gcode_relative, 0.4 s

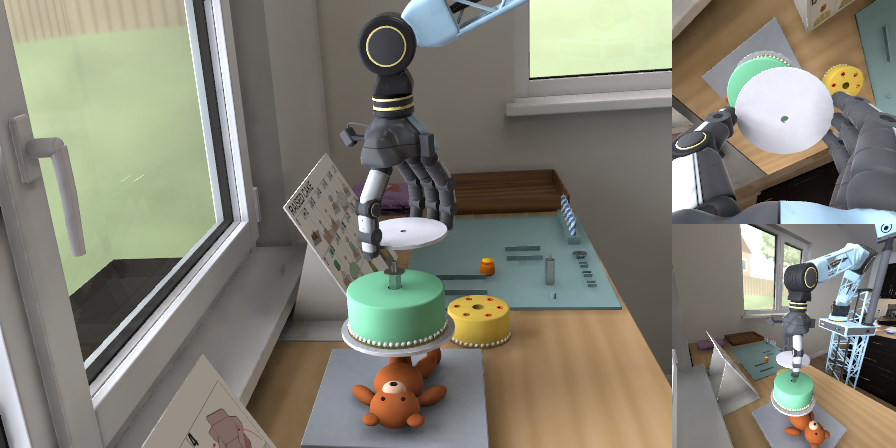R 696 521 1045, -1 -4 -100, -23 -97 4, 126, tips 0 -75 177, 30 70 179, 0 75 178, -30 69 179. Camera 235 1447 1398, 51 -81 -31, -86 -51 -9

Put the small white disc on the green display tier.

G91 G1 X0.7 Y23.0 Z-17.5 A0.0 B0.0 C0.0 S111.4
M100 (middle) 0.0 -1.4 0.7
